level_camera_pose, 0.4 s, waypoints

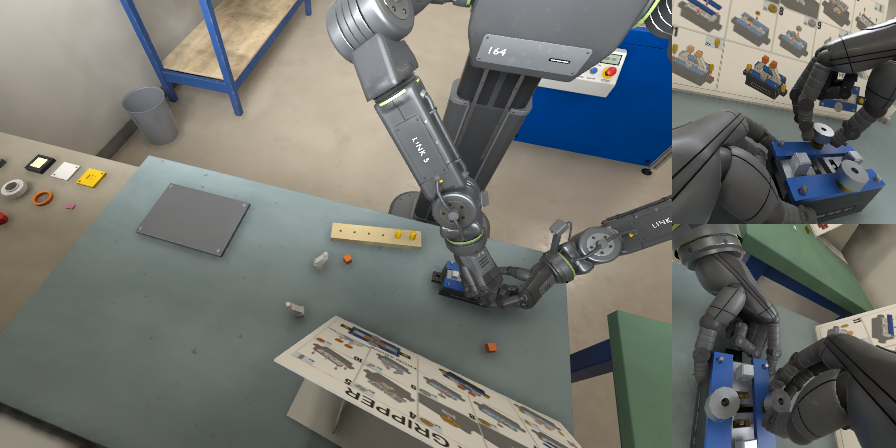R 250 614 256, -1 100 1, 61 1 -79, 15, tips 12 25 105, 21 52 106, 6 53 105, -9 35 47, -18 35 43. L 292 647 268, -81 53 26, 31 0 95, 35, tips 13 -8 105, 13 -73 105, 5 -37 52, -8 -36 47, -18 -36 43. Base. Camera 677, -1 84 54, 100 1 0
R562653314499600501561501421015t500500500i500500500m500500500r500500500l500500500 L573662317419553526531500595035t500500500i500500500m500500500r500500500l500500500 B500500500

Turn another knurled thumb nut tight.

R562653314499600500533501406001t502503499i499497499m500499500r500499503l500499503 L573662317419553526531500595020t501485499i502517499l501501500
